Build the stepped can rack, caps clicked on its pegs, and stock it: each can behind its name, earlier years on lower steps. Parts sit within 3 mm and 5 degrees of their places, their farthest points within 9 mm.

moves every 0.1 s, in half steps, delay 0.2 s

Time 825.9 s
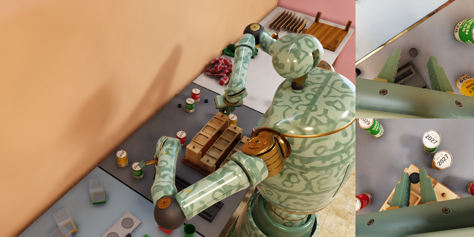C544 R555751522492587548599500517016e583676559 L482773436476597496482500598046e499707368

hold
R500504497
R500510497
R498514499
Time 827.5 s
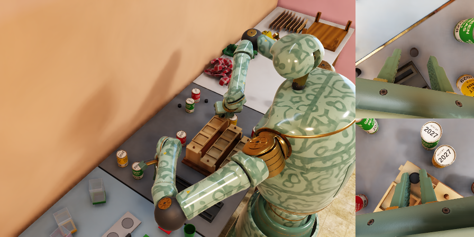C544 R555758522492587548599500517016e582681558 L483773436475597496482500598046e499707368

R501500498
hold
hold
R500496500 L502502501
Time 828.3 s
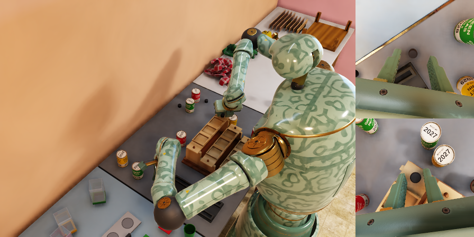C544 R555756522493588547599500514028e582681559 L482776436475597496482500598046e499707368

R470482530486532498500 L500536500
R466494534487532500500 L500524500500500500460
R463498534486532501500 L502512501500500500460
R463498534485532503500 L500504500500500500469
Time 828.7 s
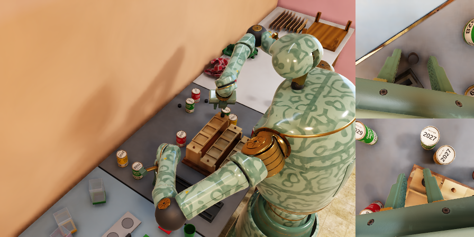C544 R550751527503592538600499494028e587680563 L482784436475597495482500598044e500711370

R463498534485532506500
R462498536485532506500 L501500498
R462498536485532506500
R463498534486532507500
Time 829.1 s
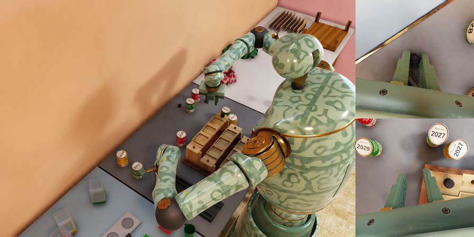C544 R542751534509596526596499471028e591683566 L482785436475597495482500598017e500712370

R462498536488532508500
R460498535488532508500 L500498500
R460498535488532508500 L502482501
R460498535487532510500 L505462504
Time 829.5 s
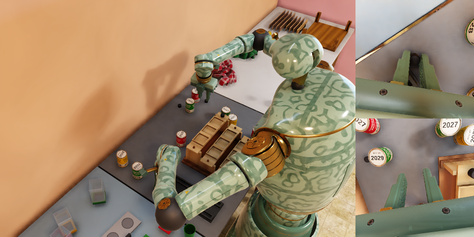C544 R534750542509599514586499448028e593687568 L482785436475597495482500598017e500712370

R459498536488532511500 L521448518
R459498536490532512500 L537442534
R463510532493530512500 L551442548
R470522527493528512500 L560444556
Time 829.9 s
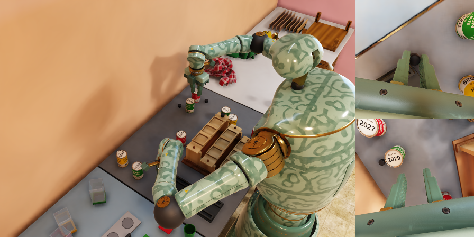C544 R525750550504600503571499429028e593690567 L485777439475597495482500598017e499710370

R482528516494524510500 L563446558
R492524506496518507500 L563446558500502500500
R496514502499510504500 L563444558
R500504500 L563444558
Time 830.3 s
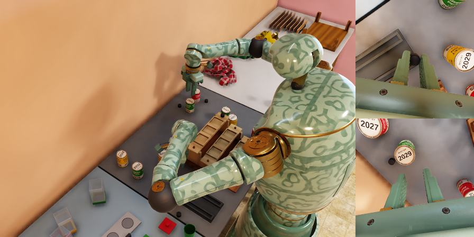C544 R519755555497600497555499417028e593695567 L497765451475597496482500598017e494709382

L562446560
L560448559
L554460551
L546474541
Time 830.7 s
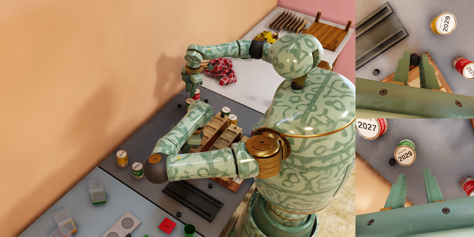C544 R519756555496600497553500415028e593697567 L511753465475597496483500599017e489701402

L531500529
L517520517
L508520506
hold
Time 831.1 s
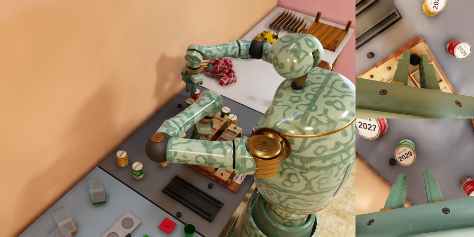C544 R519756555496600497553500415028e593697567 L519750473475597496483500599017e489695417

hold
hold
L501504498
L503508497
L503514497
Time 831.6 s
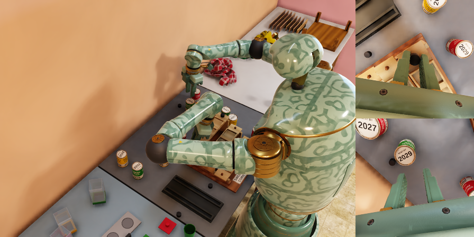C544 R519756555496600497553500415028e593697567 L520752473476597496483500599017e490697418

L501518498
L500520500
L500520500
L500518500
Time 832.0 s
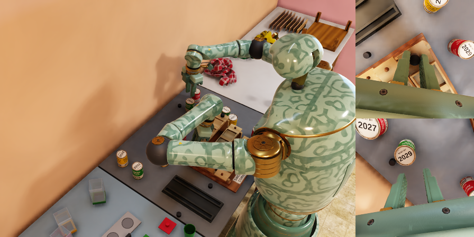C544 R519756555496600497553500415028e593697567 L520755473476597496483500599017e490700418

L500518500
L498524499
L497528497
L497530497
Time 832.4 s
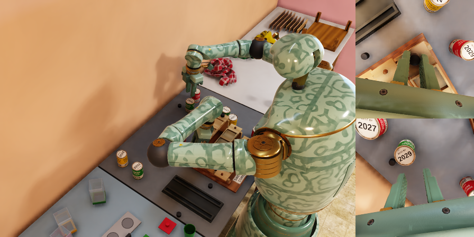C544 R519756555496600497553500415028e593697567 L520757473475597496483500599017e491702418

hold
hold
L498514499
L500502500501500498511
L500500500
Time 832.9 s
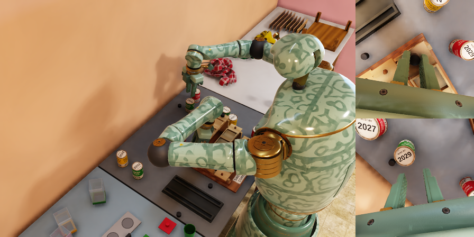C544 R520756555496600497553500415028e593697567 L520757473475597496483500599017e491702418

L503498500
hold
R500496500 L501492498500498500500
R499480502497506503500 L498472496499494502500e496478505
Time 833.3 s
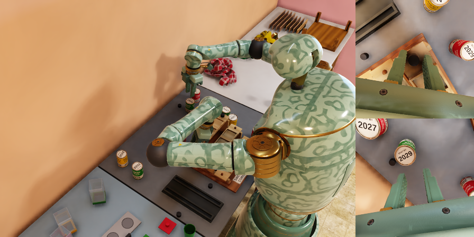C544 R519756555496600497553500415028e593697567 L520757473475597496483499599028e491702418

R495464503498512506500 L496452492499488504500
R490474512496514507500 L487448478498482506500
R480502520496516507500 L474458460498478506500
R472540527495522509500 L462490437496474507500
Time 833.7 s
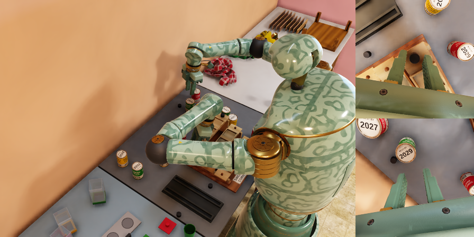C544 R518752556493600497549500413028e594696568 L520752472474597495479499598028e490697418

R467566530495526512500 L455518420497468510500
R467582533495528512500 L448536412497466510500e499516418
R469582534497530513500 L448540409494466510518e502524413
R473570529497526513500 L448542407492464509500
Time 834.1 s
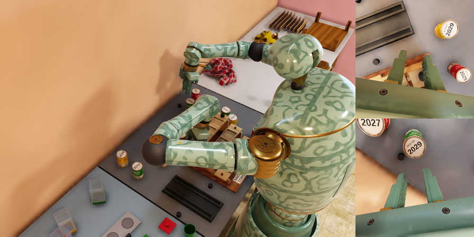C544 R513759561486599495535500406028e593701566 L512749460471595488460499592028e488690408

R480550520499518510500 L451540415492466509500
R491528511500510506500 L461532431494472508500
L471524447495480506500
L486512470497490503500
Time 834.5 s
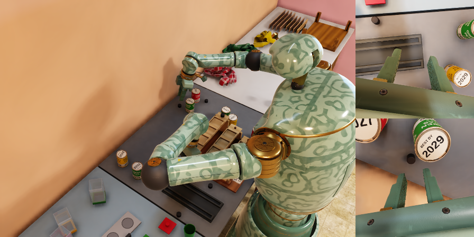C544 R508774567478597496518500402028e592711562 L501758441469592476438500578046e489694389

L496504489
hold
hold
hold
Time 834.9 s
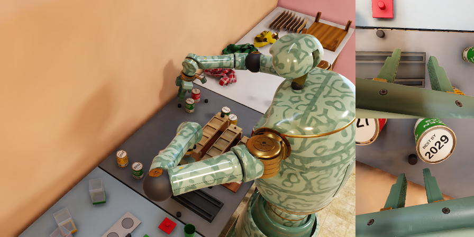C544 R507775567477597496517500401028e592711561 L497761433469591471431500572046e491695383

R500516500
R500534500
R498544499
R498544499
R500536500
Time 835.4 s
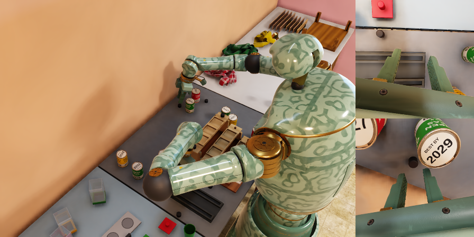C544 R507779568477597496517500401028e591713560 L497761433469591471431500572046e491695383

R502526501
R500512500502500501500
hold
R501498498
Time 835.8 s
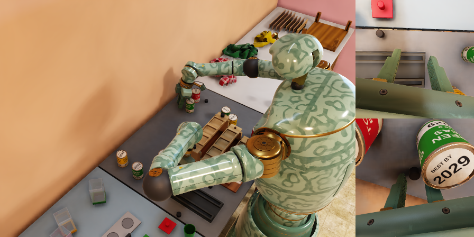C544 R507787568477597496517500401028e589717557 L497761433469591471431500572046e491695383

R501498498500500500471
hold
hold
hold
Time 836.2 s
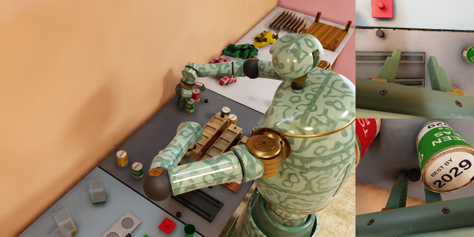C544 R507787567476597497517501401017e590717557 L497761433469591471431500572046e491695383

R500496500
R500478500
R503454500
R507426495500496500500
R513406490500492500500
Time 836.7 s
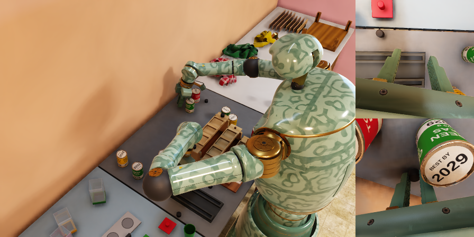C544 R507784568476597497517501401016e590716558 L497761433469591471431500572046e491695383

R524398478500484500500
R535404467498476499500
R546420458498468499500
R551436452498462499500
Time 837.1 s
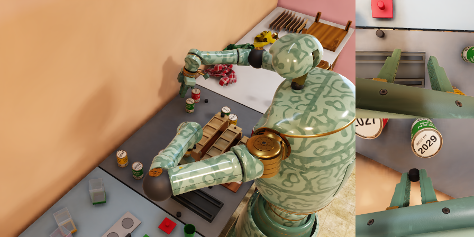C544 R510765564476597495525501403017e595708565 L497761433469591471431500572046e491695383

R555456450500460497500
R555470450500462497500
R554480448498460499500
R554484448498460499500
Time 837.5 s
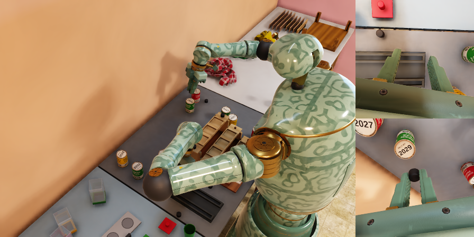C544 R521753554479597489550501413017e603702571 L497761433469591471431500572046e491695383

R555488450500462500500
R554490451500462500500
R554492451498460499500
R552492450498460499500
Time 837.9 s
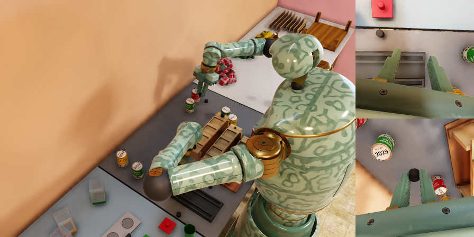C544 R532750544483597484572501430017e610700574 L497761433469591471431500572046e491695383

R552492450498462499500
R551490454498464499500
R542492462498470499500e509486505
R530494473500478500500
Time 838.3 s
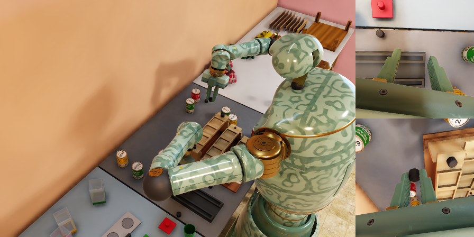C544 R543748533489597479588500453017e614699576 L497761433469591471431500572046e491695383

R516496484500488500500
hold
hold
hold
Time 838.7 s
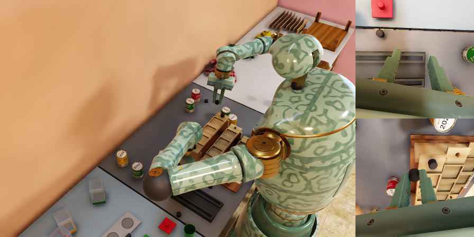C544 R548747529492597477594500466017e616697577 L497761433469591471431500572046e491695383

hold
B499500500
B490500500
B475499499
B462499499
B459499499
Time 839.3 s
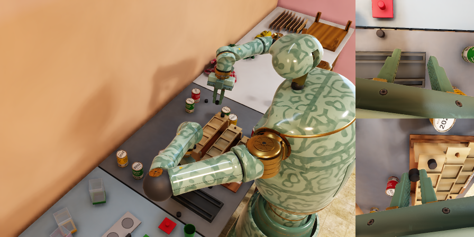C544 R549747528492597477594499466017e617697576 L498762433469591471431500572046e492695382

B466499499
B481500499
hold
hold
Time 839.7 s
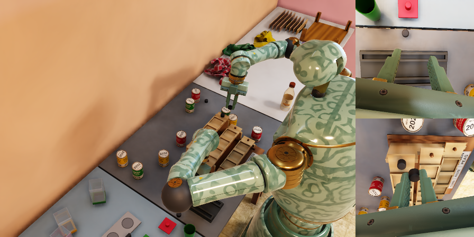C544 R563746519491597477594500465017e631697567 L512761424469591471431499572046e505695374

hold
hold
hold
hold
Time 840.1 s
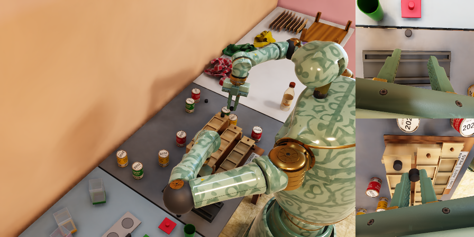C544 R564747519492597477594500465017e632697566 L512761424469591471431500572046e506695373

R512508489500494500500 L492512485499494502500
R526520478500486500500 L484524469497486503500
R539532465500476500500 L477536455496480505500
R549540457500470500500 L473542451496478505500
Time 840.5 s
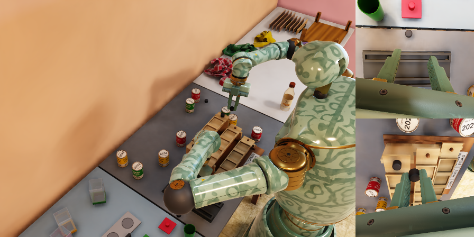C544 R565747518492597477594500467017e632697566 L512762423469590470430500571046e506696373

R555546450500466500500 L474540453496480505500
R558550446500464500500 L481530463496486505500
R554552451498464499500 L491514480497492503500
R547554459498466499500
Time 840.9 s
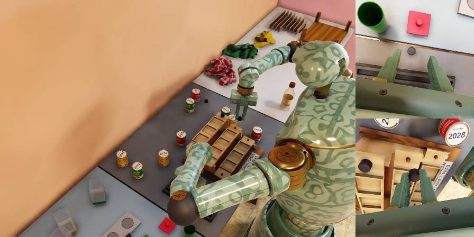C544 R574756509497597476599500487017e634701566 L506771413472588463420499560046e509699366

R532550474500472500500
R516542487500480500500
R507524495500490500500
R501508498
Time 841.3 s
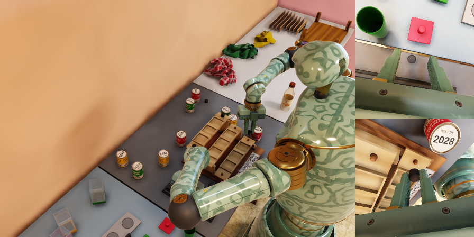C544 R584767500503597475599500512017e634707565 L505773410472588461418499557046e509700365

hold
hold
R501504498 L500500500
R500510497498500499500
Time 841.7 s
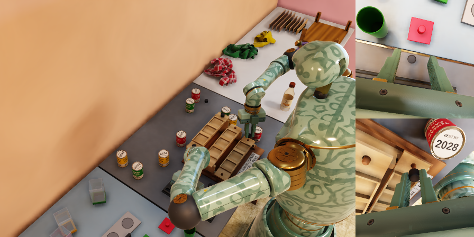C544 R585771500504597476599500516017e634709564 L505773410472588461418499557046e509700365

R498514499
R500518500
R501520498
R501520498
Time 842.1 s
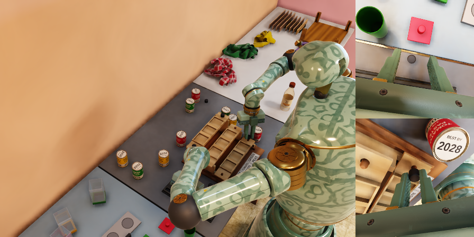C544 R585773500505597475599499516017e633710564 L505773410472588461418499557046e509700365

R500518500
R500516500
R501522498
R500526497
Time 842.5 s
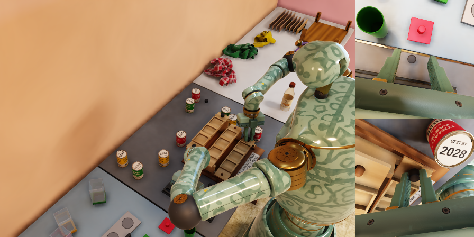C544 R585776499505597475599499516017e634712563 L505773410472588461418499557046e509700365

hold
hold
R500514500
R502502501500500500511
R500500500
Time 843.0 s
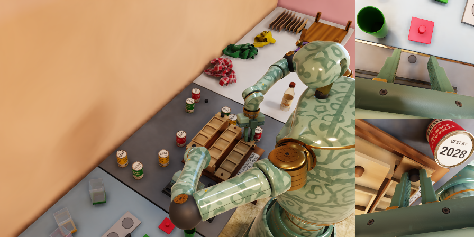C544 R585776499505597475599499516017e633712563 L505773410472588461418499557046e509700365

hold
hold
R503494500 L501502498
R502476501502496501500 L500516500
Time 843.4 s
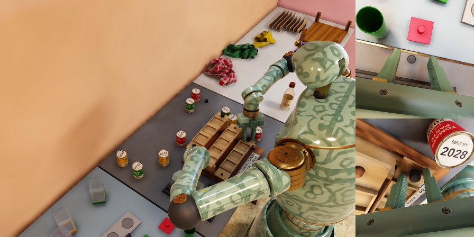C544 R585776499505597475599499517028e633712563 L505773410472588461418499557046e509700365

R499452504506492502500e488464508 L502532501
R494428516509486502500 L502542501
R487418531512480502500 L503544500
R475430552513478503500 L501536498
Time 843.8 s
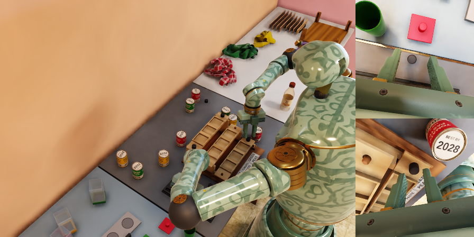C544 R585769500505597478598500520028e632708564 L505777410472588461418499557046e509702366

R464450571515478504500 L500524500501502498460
R455474588515478504500 L502512501501502498460
R450494594513476506518 L502504501500500500469
R449506596513476506500
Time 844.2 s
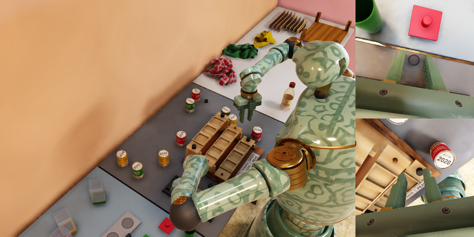C544 R578756513505599488593500536028e631696566 L505784410472588461418500558018e510706367

R448510597515476507500
R448512597514476509500
R446512596514478509500
R448514594514478509500
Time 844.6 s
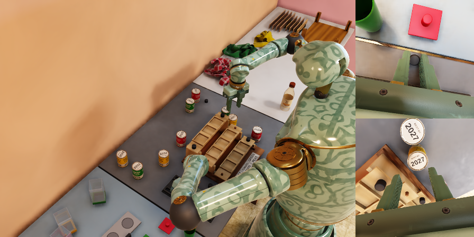C544 R567757534502600498585499552046e631690567 L505784410472588461418500558017e510706367

R450512588512478510500 L501498498
R459510575511482509500 L502480501500502500500
R471508554509488508500 L508462506500504500500
R483504530 L525458520500508500500
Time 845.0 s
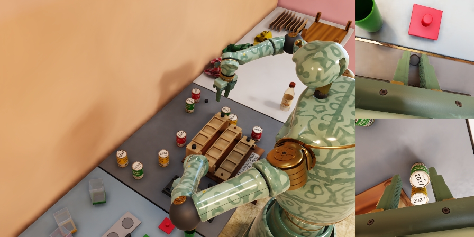C544 R557760554495600506576499565046e629690566 L505784410472588461418500558017e510706367

R495502509502498501500 L543468539500512500500
L562476557499516502500
L574480567499518502500
L578482572500520500500
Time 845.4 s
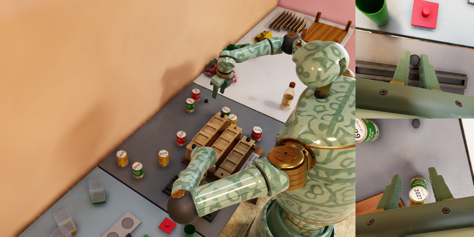C544 R554760559493599509573499568046e628690566 L512776417469588463423499563017e508703371

L578482572498520499500
L580484572498518499500
L580484572501518498500
L579484571501518498500e524494619
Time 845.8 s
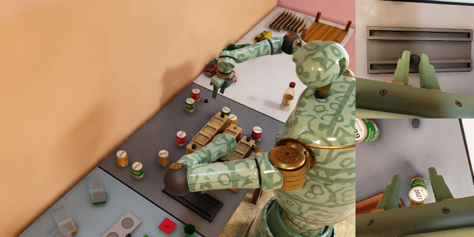C544 R554760559493599509573499568046e628690566 L529773432464587468433500574017e505703394

L575484570501518498500e532494612
L562488557501514498500e531496588
Re500494500 L546490541501510498500e527496561
L525494523500506500500
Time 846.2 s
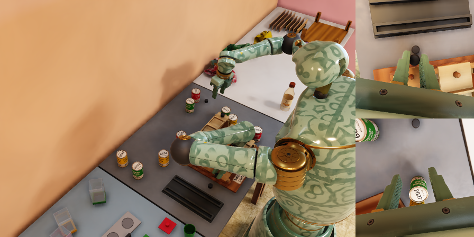C544 R554761559493599509573499568046e628690566 L545769448460588473443500582017e509701420

hold
hold
hold
hold
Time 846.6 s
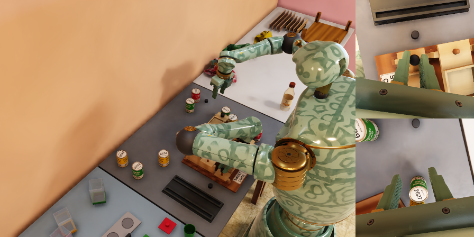C544 R554761559493599509573499568046e628689566 L549768452459588474446500584017e513700429

hold
L501504498
L501510498501500498500
L500516500
L500518500
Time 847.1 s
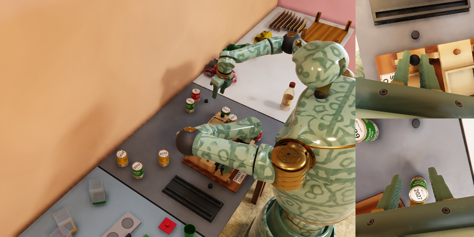C544 R554761559493599509573499568046e628689566 L550769452459588474446500584017e513701429

L501520498
L501520498
L498518499
L497518497
